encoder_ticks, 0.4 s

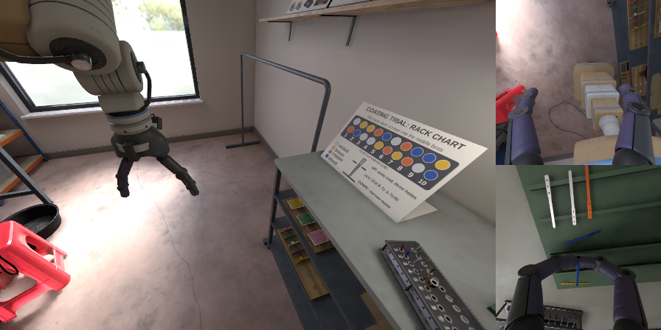R joints 24 106 -48 88 -65 17 -103, 200 -660 853, 2 1 -100, -100 -9 -2, 0, tips 0 -8 129, 0 8 130. L joints 140 14 -121 92 -72 46 -107, 400 177 1058, 0 0 -100, 0 -100 0, 126, tips 0 75 146, 0 -74 147. Torso joints 450. Base. Head -2 36. Camera 112 -6 1334, 81 -2 -59, -3 -100 0
2325,3259,1507,3050,1309,2236,877,0,0,-8,129,0,8,130,3639,2203,673,3094,1231,2566,829,126,0,75,146,0,-74,147,450,0,0,2048,2027,2459

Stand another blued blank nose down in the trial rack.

2506,3317,1360,3147,1384,2305,1318,0,0,-5,127,0,1,126,3639,2203,673,3094,1231,2566,829,126,0,75,146,0,-74,147,450,0,0,2048,2027,2459
